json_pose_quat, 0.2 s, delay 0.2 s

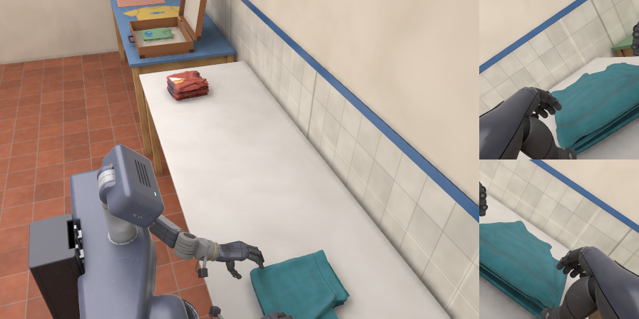R 382 -135 95, 46 16 -87, 87 8 48, 68, tips 15 5 125, 21 88 126, 4 88 126, -13 88 122, -27 89 109. L 390 86 94, 45 -18 -87, -87 13 -48, 68, tips 15 -6 124, 21 -88 125, 4 -88 125, -13 -89 121, -27 -89 109. Base. Camera 44 -695 1226, 28 73 -62, 94 -35 1
{"right": {"position": [0.382, -0.135, 0.095], "rotation": [0.123, 0.641, 0.725, 0.221], "gripper": 0.068, "thumb": [0.015, 0.005, 0.125], "index": [0.021, 0.088, 0.126], "middle": [0.004, 0.088, 0.126], "ring": [-0.013, 0.088, 0.122], "little": [-0.027, 0.089, 0.109]}, "left": {"position": [0.390, 0.086, 0.094], "rotation": [0.118, -0.621, 0.742, -0.222], "gripper": 0.068, "thumb": [0.015, -0.006, 0.124], "index": [0.021, -0.088, 0.125], "middle": [0.004, -0.088, 0.125], "ring": [-0.013, -0.089, 0.121], "little": [-0.027, -0.089, 0.109]}, "base": [0.000, 0.000, 0.000]}

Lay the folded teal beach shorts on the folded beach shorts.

{"right": {"position": [0.377, -0.143, 0.111], "rotation": [0.099, 0.644, 0.731, 0.202], "gripper": 0.073, "thumb": [0.015, 0.002, 0.125], "index": [0.021, 0.091, 0.126], "middle": [0.004, 0.090, 0.126], "ring": [-0.013, 0.092, 0.122], "little": [-0.027, 0.093, 0.108]}, "left": {"position": [0.386, 0.095, 0.109], "rotation": [0.095, -0.628, 0.745, -0.203], "gripper": 0.073, "thumb": [0.015, -0.003, 0.124], "index": [0.021, -0.091, 0.125], "middle": [0.004, -0.090, 0.125], "ring": [-0.013, -0.091, 0.121], "little": [-0.028, -0.093, 0.108]}}
